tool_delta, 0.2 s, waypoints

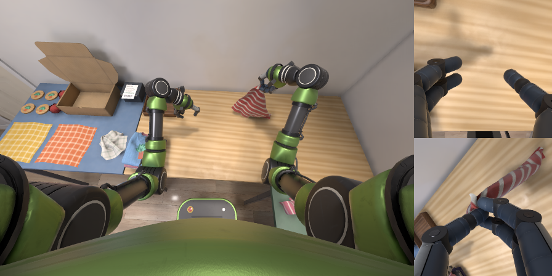R 259 533 535, -11 89 43, 73 37 -58, 0, tips 0 -2 143, 12 2 146, -12 -1 144. L -96 657 469, 10 98 17, 100 -9 -3, 51, tips 0 34 146, 12 -33 146, -12 -33 147. Base. Head 0 63. Camera 829, 0 89 45, 100 0 0

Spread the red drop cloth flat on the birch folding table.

R488463461506504492500t500523485i500478487m500482489 L500500500500500500501i500499500m500500500 B500500500
